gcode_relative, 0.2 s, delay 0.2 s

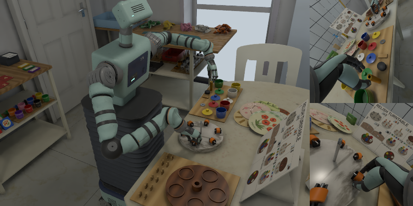R 463 -102 790, 0 24 -97, 100 7 1, 13, tips 13 21 104, 12 56 105, 6 38 53. L 357 451 848, 0 0 -100, -79 62 0, 32, tips 13 -18 104, 20 -62 105, 5 -62 105. Base. Camera 819 -1021 1637, -44 72 -53, 87 48 -7

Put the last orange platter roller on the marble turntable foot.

T1 G91 G1 X1.5 Y-3.0 Z20.9 A-0.1 B0.0 C0.5 S20.3
T1 M100 (thumb) -0.1 -3.8 0.1
T1 M100 (index) -0.1 5.4 0.1
T1 M100 (middle) 0.0 -1.1 1.0
T2 G91 G1 X0.0 Y0.0 Z0.0 A0.0 B0.0 C0.0 S31.9
